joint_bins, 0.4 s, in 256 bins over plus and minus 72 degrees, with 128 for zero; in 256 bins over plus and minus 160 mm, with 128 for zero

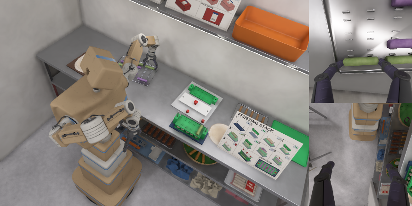R joints 136 -1 -103 107 -61 39 113, 282 -33 242, 0 0 -100, 0 100 0, 126, tips 0 -74 146, 0 74 147. L joints 71 117 -120 57 -51 32 49, -86 755 25, 0 0 -100, -99 -17 0, 84, tips 0 52 146, 0 -49 147. Torso joints 534. Base. Camera 646 -577 1414, -27 57 -78, 84 53 9

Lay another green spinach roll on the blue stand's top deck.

128 128 128 128 128 128 128 255 128 128 128 128 128 128 110 134 148 135 121 131 121 134 128 125 128 128 130 127 128 128 128 128
